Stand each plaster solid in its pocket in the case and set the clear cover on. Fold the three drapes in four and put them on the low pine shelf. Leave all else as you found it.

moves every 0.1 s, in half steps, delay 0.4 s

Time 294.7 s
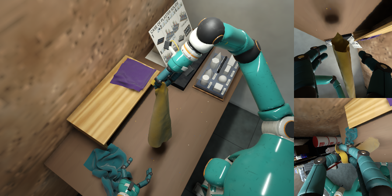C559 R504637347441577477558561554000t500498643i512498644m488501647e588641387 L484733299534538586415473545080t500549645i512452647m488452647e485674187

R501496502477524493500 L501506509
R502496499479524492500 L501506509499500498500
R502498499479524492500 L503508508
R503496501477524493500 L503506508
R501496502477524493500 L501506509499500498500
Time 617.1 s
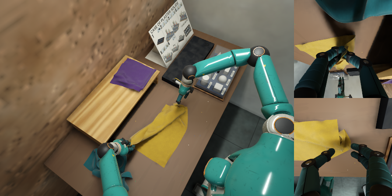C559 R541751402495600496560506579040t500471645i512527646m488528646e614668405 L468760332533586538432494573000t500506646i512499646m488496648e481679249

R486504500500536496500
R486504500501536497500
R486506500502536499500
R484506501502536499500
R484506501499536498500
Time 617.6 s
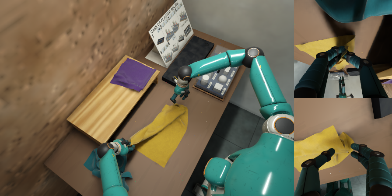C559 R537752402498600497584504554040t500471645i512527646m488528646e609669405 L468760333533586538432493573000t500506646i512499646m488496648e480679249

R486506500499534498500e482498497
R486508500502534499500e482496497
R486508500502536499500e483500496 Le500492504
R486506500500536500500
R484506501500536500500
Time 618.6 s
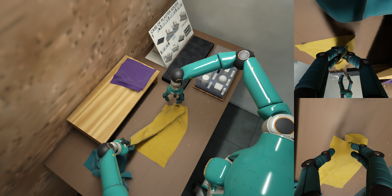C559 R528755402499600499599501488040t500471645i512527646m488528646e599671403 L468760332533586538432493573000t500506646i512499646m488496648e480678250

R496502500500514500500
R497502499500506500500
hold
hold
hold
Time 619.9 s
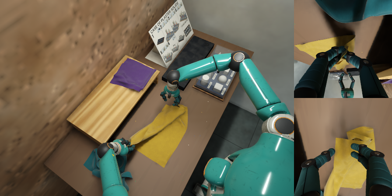C559 R525757402500600500591500458040t500471645i512527646m488528646e594672402 L468760332533586538432493573000t500506646i512499646m488496648e480678250

R497516495499532498500
R496514493499532498500i500502500
R496514493499534498500
R497516495497534499500e491502496
R497516495497532499500
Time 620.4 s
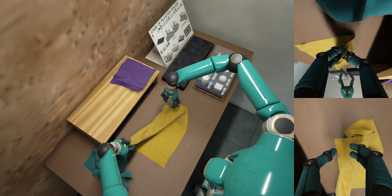C559 R524761400501600499577499437033t500475645i512525647m488525646e592674401 L468760332533586538432493573000t500506646i512499646m488496648e480678250

R497518495500528500500
R497526495500522500500
R498528497500512500500
R500524500
R502514499
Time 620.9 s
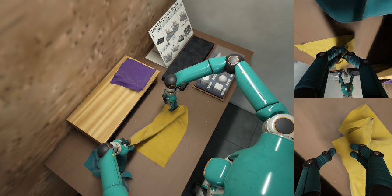C559 R523765399501600498554498416036t500473646i512526646m488526647e590675400 L468760333533586538432493573000t500506646i512499646m488496648e480678250

R500504500500500500500
R500500500
hold
hold
hold
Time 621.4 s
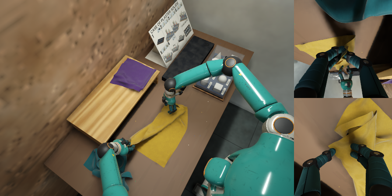C559 R523771398501600498547498412036t500473646i512526646m488526647e588678400 L468760333533586538432493573000t500506646i512499646m488496648e480678250

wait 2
R500502500
R500504500
R500508500
R500508500
R500508500
R500508500
R500508500
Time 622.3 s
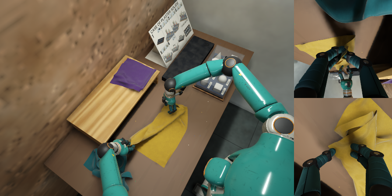C559 R523771398501600498547498412036t500473646i512526646m488526647e588679400 L468760332533586538432493573000t500506646i512499646m488496648e480678250

R500508500
hold
hold
hold
hold
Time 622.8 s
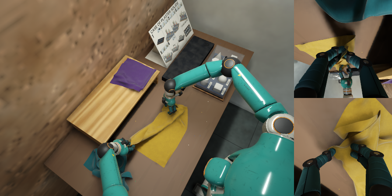C559 R523773398501600498547498412036t500473646i512526646m488526647e588680400 L468760332533586538432493573000t500506646i512499646m488496648e480678250

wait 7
Rm500499499
hold
hold
hold
Rm500501500
R500504500m500501501
R500506500
R502508499
R502508499
R502508499t500499500
hold
hold
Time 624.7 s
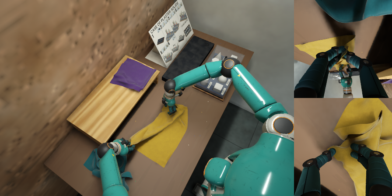C559 R523774398501600498547498412036t500473646i512526646m488527647e587680399 L468760332533586538432493573000t500506646i512499646m488496648e480678250

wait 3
Rt500504500i500496500m500495500
hold
Rt500505500i500496500m500495500
Rt500504500i500496500m500495500
Rt500504500i500496500m500495500
Rt500504500i500496500m500495500
Rt500504500i500496500m500495500
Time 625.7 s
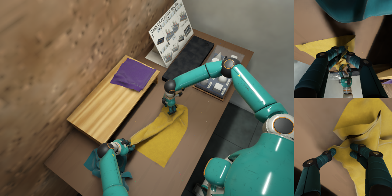C559 R523774398501600498547498412032t500475645i512524646m488524647e587681400 L468760332533586538432493573000t500506646i512499646m488496648e480678250

Rt500504501i500496501m500495500
Rt500504501i500496501m500495500
Rt500504500i500496500m500495500
Rt500505500i500495500m500495500
Rt500505500i500495500m500495500
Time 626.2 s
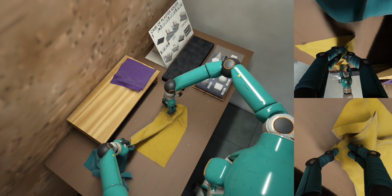C559 R523774398501600498547498412021t500481645i512519646m488519647e587681400 L468760332533586538432493573000t500506646i512499646m488496648e480678250

Rt500505500i500495500m500495500
Rt500505500i500495500m500495500
Rt500505500i500495500m500494500
Rt500505500i500495500m500494500
Rt500505500i500495500m500494500
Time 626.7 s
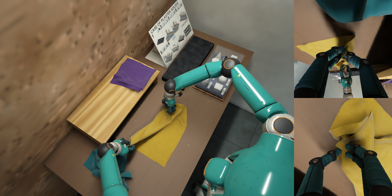C559 R523774398501600498547498412009t500487645i512513646m488512647e587681399 L468760332533586538432493573000t500506646i512499646m488496648e480678250

R501510502t500505500i500495500m500494500
Rt500501500i500495500m500494500
R503508501t500503499i500498499m500497499
Rt500514493i500490495m500489494
Rt500523487i500483491m500483490
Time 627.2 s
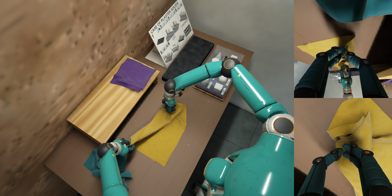C559 R523774398501600498547498412000t500493646i512508647m488506647e587681400 L468760332533586538432493573000t500506646i512499646m488496648e480678250

Rt500526484i500479489m500481489
hold
hold
R500506500
R500508500
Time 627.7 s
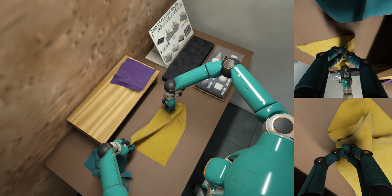C559 R523774398501600498547498412000t500496645i512506646m488500645e587681400 L468760332533586538432493573000t500506646i512499646m488496648e480678250

hold
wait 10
R503500501500498500500 L502498499497496502500
R506488501500496500500 L504494495492494505500
R506472501501492502500 L509486492488490507500
R506460501502490503500t500522486 L514484489485488510500
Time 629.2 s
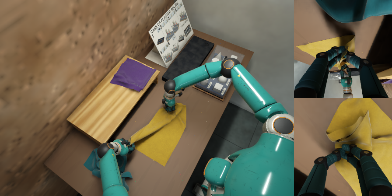C559 R523775398501600498547498412000t500497644i512505646m488499645e587681399 L468760332533586538432493573000t500506646i512499646m488496648e480678250

R508458502499486503500 L516486488485486510500
R509458504498484504500 L516488488484486508500
R511460503497482507500i500482491 L515488486484486508500
R512458504494478509500 L518488487485486507500
R512458504492476510500 L519488486485486507500
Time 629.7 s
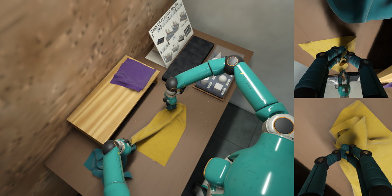C559 R524768398500600499553499415000t500498644i512504646m488499645e590677401 L470757330524591532427496568000t500506646i512499646m488496648e481670250

R512460504491478508500 L518490484484486505500
R510470505494482506500 L514492489489488505500
R507478503496488505500 L509496492492492503500
R503488501497494502500 L506498494494496502500
hold
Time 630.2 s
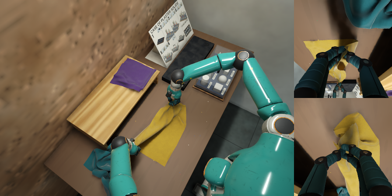C559 R527756399493600493569500427000t500498644i512504646m488499645e599672403 L475754326514597522418499558000t500506646i512499646m488496648e485657253

R498502501500500500500 L500500500500500500500
hold
hold
hold
hold
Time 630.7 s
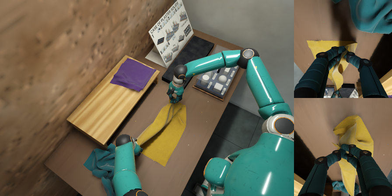C559 R528752400491599489574500433000t500498644i512504646m488499645e604670404 L476753324511598517415500553000t500506646i512499646m488496648e488652255

hold
hold
hold
hold
hold
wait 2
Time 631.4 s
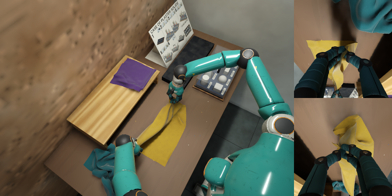C559 R528752400491599490574500433000t500498644i512504646m488499645e604670404 L476753324511598517415500553000t500506646i512499646m488496648e488652255

hold
hold
hold
hold
hold
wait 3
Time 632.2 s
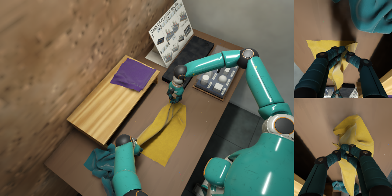C559 R528752400491599489574500433000t500498644i512504646m488499645e604670404 L476753324511598517415500553000t500506646i512499646m488496648e488652255

hold
hold
hold
hold
hold
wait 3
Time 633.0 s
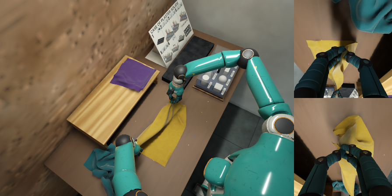C559 R528752400491599489574500433000t500498644i512504646m488499645e604670404 L476753324511598517415500553000t500506646i512499646m488496648e488652255

hold
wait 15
R503484501 L503484501
R506464501501498502500 L507466500499500503500
R507444503502498503500 L512446500502498506500
R510432505502496503500 L513434499500498507500
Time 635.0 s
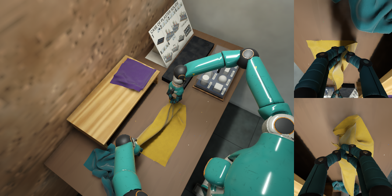C559 R528752400491599489574500433000t500498644i512504646m488499645e604670404 L476753324511598517415500553000t500506646i512499646m488496648e488652255

R510424505503496505500 L513426499500500507500
R509426506503496505500e526464496 L512426497499500506500
R509426506504496502500 L512428497499500506500
R509424506504496502500 L512428500500500507500
R507424507503498505500 L510426501500500507500
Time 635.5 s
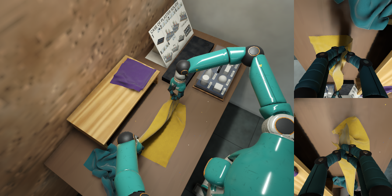C559 R529741400489599490575502434000t500498644i512504646m488499645e608665404 L478742324507598518415497553000t500506646i512499646m488496648e491643253

R503426508503498505500 L507426503500498507500
R497426511505498508500 L502426506503498512500e534456490
R492426514509498514500 L496426509505500516500
R492428517511500514500 L493426511505498516500e521472484
R488430519511500514500 L490428514505498516500e515480486
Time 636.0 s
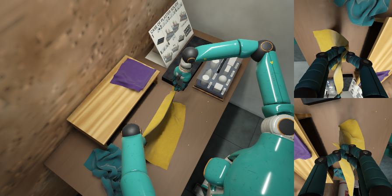C559 R532720402485599493577508437000t500498644i512503646m488499645e615657403 L481722324500598518415491553000t500506646i512499646m488496648e497630248

R486430518510500515500 L488428515506498517500e520476490
R486428518510498515500 L488424515507498519500e519478486
R488430519510498515500 L490426514506498517500e512486490
R489434516510500515500 L487432513505498516500e515486493
R490444514509500514500 L489442512504500514500e521482496
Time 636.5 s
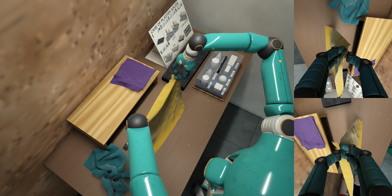C559 R530700406473596501576522439000t500499644i512503646m488499645e619652401 L480701327487597522417477551000t500506646i512499646m488496648e504621245

R492458510505500508500i500482490 L495458508504500510500
R497484507502500503500 L498482504
R497492502 L498494501501500502500
L498500501
hold
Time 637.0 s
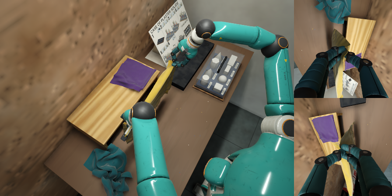C559 R526681411460591509573538443000t500499644i512503646m488499645e621648399 L476682331471592527421461548000t500506646i512499646m488496648e510616242

hold
hold
hold
hold
hold
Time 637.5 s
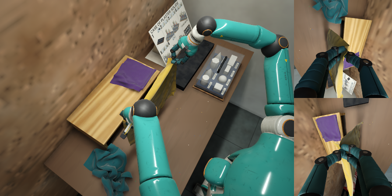C559 R525679412459590510572539443000t500499644i512503646m488499645e620648399 L475679331470591528422460547000t500506646i512499646m488496648e510615242

hold
hold
hold
hold
hold
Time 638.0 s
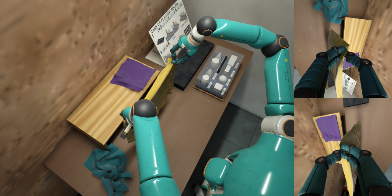C559 R525679412458590510572539443000t500499644i512503646m488499645e620648399 L475679331470591528422460547000t500506646i512499646m488496648e510615242

hold
hold
hold
hold
hold
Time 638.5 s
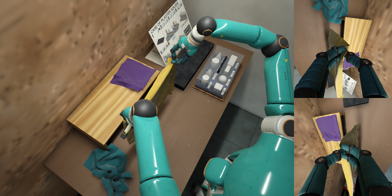C559 R525679412459590510572539443000t500499644i512503646m488499645e620648399 L475679331470591528422460547000t500506646i512499646m488496648e510615242

hold
hold
hold
hold
hold
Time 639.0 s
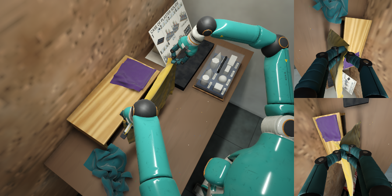C559 R525679412459590510572539443000t500499644i512503646m488499645e620648399 L475679331470591528422460547000t500506646i512499646m488496648e510615242

hold
hold
hold
hold
hold
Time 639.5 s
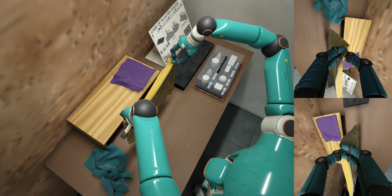C559 R525679412459590510572539443000t500499644i512503646m488499645e620648399 L475679331470591528422460547000t500506646i512499646m488496648e510615242

R498500501 L498500501501500502500
R489504509503500505500 L490504506503500505500
R477508517506502510500 L480508513505498508500e492508505
R464514525509502514500 L468514520509498514500e483516506
R452518533511502517500 L458518527512500519500
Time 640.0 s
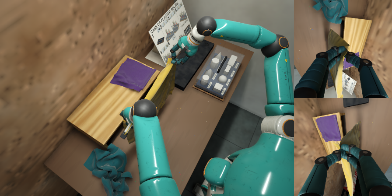C559 R525679412459590510572539443000t500499644i512503646m488499645e620648399 L475679331470591528422460547000t500506646i512499646m488496648e510615242

R448520537513502520500e486510504 L453522530513500520500t500474484
R451516535513502520500 L457518529513498520500
R469532522509500514500 L472532520507498512500
R489550509 L488548507e480518513
R513548494498500497500 L512548493499500498500e479518497
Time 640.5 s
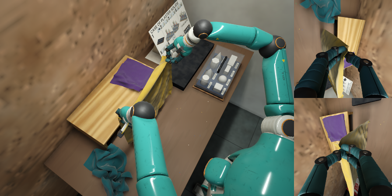C559 R517682417450585516567549445000t500499644i512504646m488499645e618650400 L468682336460586533426449544000t500506646i512499646m488496648e508618244

R532546480495500492500 L531546478496500493500
R542542473495500492500 L542542473495500492500
R545548474494500490500 L544546472494500490500
R543546475494498490500 L541546474494502490500
R542546473494498490500 L539546476494502490500
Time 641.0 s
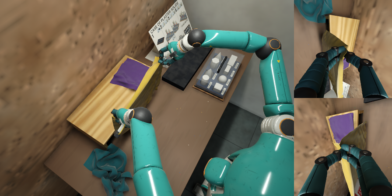C559 R511692422444580521563558448000t500499643i512504646m488499645e618653402 L463692340453581537430441541000t500506646i512499646m488496648e505622248

R542546473494500490500 L541548474494500490500
R542544473494500490500 L542546473494500490500
R542546473494498490500 L542546473494500490500
R541546474494498490500 L542546473494500490500
R541544474491500489500 L542546473492502491500e503500508
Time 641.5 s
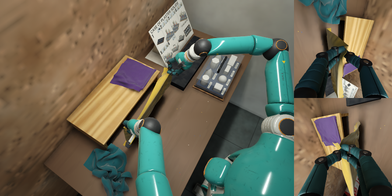C559 R523704415451586516568549445000t500499643i512504646m488499645e626655402 L475705332461586533426450545000t500506646i512499646m488496648e505621246

R543544475493500488500 L542544473492502491500e504500510
R545544474494498490500 L542542473494500490500
R544542472494500490500 L542542473494500490500
R544544472494500490500 L544546472494500490500
R544544472494498490500 L542544473494500490500
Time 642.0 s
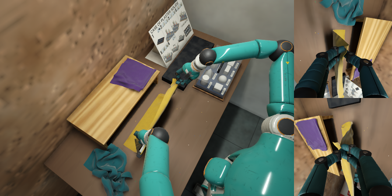C559 R535717407459591510572539443000t500499644i512504646m488499645e633657402 L487718324469591527422459548000t500506646i512499646m488496648e505622246

R544542472494498490500 L542542473494500490500
R544542472494500490500 L544542472493500488500
R542542473494500490500 L544542472493500488500
R544542472494500490500 L544542472494502490500e504506521
R544542472494500490500 L544544472494502490500e504510526
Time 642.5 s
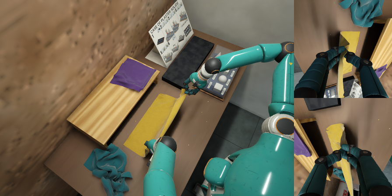C559 R547729400468594505576529442000t500499644i512504646m488499645e639659401 L499730317478595522419470550000t500506646i512499646m488496648e504623249

R542540473494498490500 L542542473494500490500e500512523
R534532479495498492500 L534534479496500493500e498514520
R524524485497500495500 L524524485497500495500e497512514
R512512493 L512512493
R505504497499500498500 L503504498499500498500
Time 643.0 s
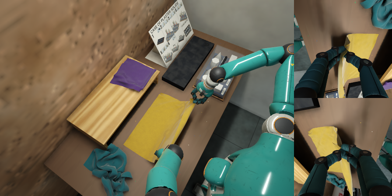C559 R560741392477597499578518441000t500499644i512504646m488499645e644661400 L511742309488598516417481552000t500506646i512499646m488496648e504626254

hold
hold
hold
hold
hold
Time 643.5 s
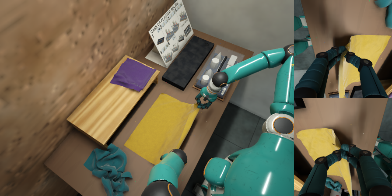C559 R566746388481598496579513441000t500499644i512504646m488499645e645661400 L517747305492599513416486552000t500506646i512499646m488496648e504628258

hold
hold
hold
hold
hold
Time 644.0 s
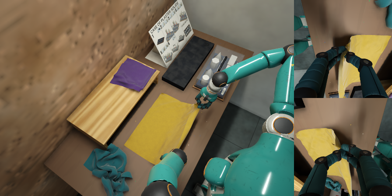C559 R565746388481598496580513441000t500499644i512504646m488499645e645661400 L517747305492599513416486552000t500506646i512499646m488496648e504628258

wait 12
R491498508 L490498506
R481496514 L478494514501500502500
R468492520503500501500e473494510 L464492522
R461490524 L456492528501500502500
R458490527504502502500 L452492528502500503500
R458492527504502502500 L451492531
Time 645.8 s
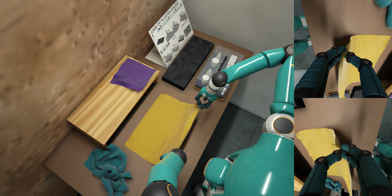C559 R565746389481598496580513441000t500499644i512504646m488499645e644661400 L516747306492599513416486552000t500506646i512499646m488496648e503628257

R456494528 L451492531502500503500
R454498529503500501500 L451498531
R454504529504500502500 L453506530502500503500
R454510529 L452512528
R454514529504500502500 L452514528502500503500
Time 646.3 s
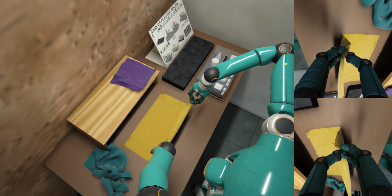C559 R555744395480598499579515441000t500499644i512503646m488499645e636661402 L504745313490598514416484552000t500506646i512499646m488496648e499632255

R454518529 L454518529
R454522529502502503500e457510503 L455520530502500503500
R456526528 L456524528
R458528527 L457528525
R459532526 L459530526
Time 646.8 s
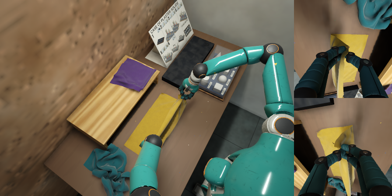C559 R542745404479598501579518441000t500499644i512503646m488499645e625664404 L491747322487598516417481552000t500506646i512499646m488496648e494639256

R459534526501500502500 L459534526
R461536524 L461536524
R464538522 L464538522
R466542521500500500500 L465540520
R470546519499500498500 L470546519501498497500
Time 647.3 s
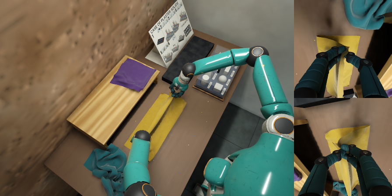C559 R530753411477597502578519441000t500499644i512503646m488499645e612669405 L479754329486598516417479552000t500506646i512499646m488496648e491650260

R473546517498500497500 L473546517500500496500
R480538513498500497500 L479540511498500497500
R486528509 L486528509
R493514504 L493514504
hold
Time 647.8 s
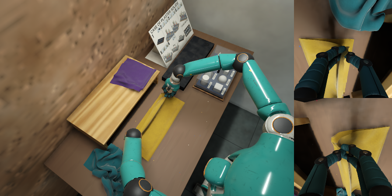C559 R520764417478597501579519441000t500499644i512503646m488499645e600678404 L469765335487598516417480551000t500506646i512499646m488496648e489665265

hold
hold
hold
hold
R500500500
